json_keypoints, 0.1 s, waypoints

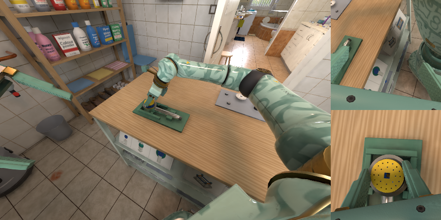R 614 -146 73, 30 41 -86, 80 -60 -1, 50. L 386 99 280, -30 -75 -60, -70 59 -40, 110. Base. Camera 194 -35 432, 63 -31 -71, -44 -90 0
{"right": {"points": [577.8, -194.6, 176.3, 586.0, -124.8, 72.9, 641.6, -167.0, 72.5]}, "left": {"points": [421.1, 189.1, 351.0, 340.0, 138.1, 253.8, 431.1, 60.8, 305.3]}, "base": [0.0, 0.0, 0.000]}

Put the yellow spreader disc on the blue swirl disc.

{"right": {"points": [576.6, -196.2, 166.3, 587.3, -128.1, 62.9, 638.5, -167.4, 62.5]}, "left": {"points": [421.0, 189.1, 351.2, 340.0, 138.1, 253.9, 431.0, 60.9, 305.5]}, "base": [0.1, 0.1, 0.000]}
